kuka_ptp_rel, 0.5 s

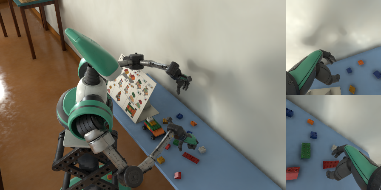R joints 43 32 -47 103 30 -73 31, 536 -86 65, -2 -1 -100, 95 30 -2, 58, tips 15 12 125, 23 86 126, 6 84 126, -10 40 66, -21 39 59. L joints 78 40 -60 106 40 -115 89, 540 199 253, -1 0 -100, -71 -70 0, 44, tips 15 -17 124, 24 -76 126, 6 -76 125, -10 -40 66, -21 -39 59. Torso joints 246. Base. Camera 190 -1113 1285, 7 78 -63, 100 -7 3

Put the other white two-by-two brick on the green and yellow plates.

R: PTP_REL {A1 10.33, A2 -13.26, A3 -1.28, A4 -28.24, A5 2.45, A6 9.16, A7 -11.03}
R: GRIP(57.7)
R: SET_thumb({thumb_x -0.1, thumb_y 1.4, thumb_z 0.1})
R: SET_index({index_x 0.0, index_y -3.1, index_z -0.2})
R: SET_middle({middle_x -0.1, middle_y 0.0, middle_z -0.2})
R: SET_ring({ring_x 1.3, ring_y -0.1, ring_z -0.2})
R: SET_little({little_x -0.4, little_y 1.1, little_z 0.0})
L: PTP_REL {A1 0.02, A2 -0.04, A3 -0.01, A4 0.07, A5 -0.01, A6 -0.09, A7 0.06}
